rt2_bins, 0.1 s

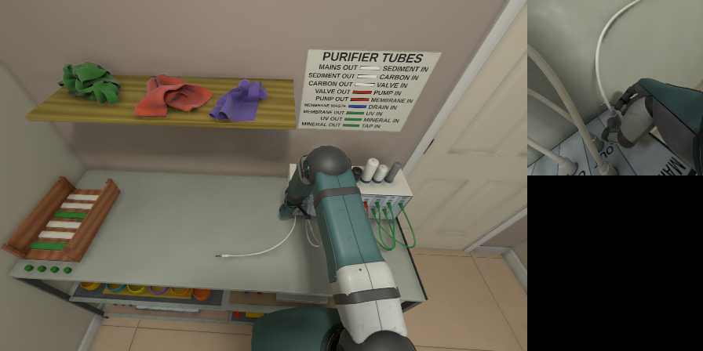R 622 51 879, 41 -54 -73, -2 80 -60, 10, tips 18 29 106, 18 65 107, 7 43 72. Base. Head 2 48. Camera 18 176 1794, 67 2 -74, 4 -100 0

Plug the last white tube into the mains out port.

0 127 127 127 129 127 128 232 128 130 127 128 126 127 128 128 128 128 128 128 128 128
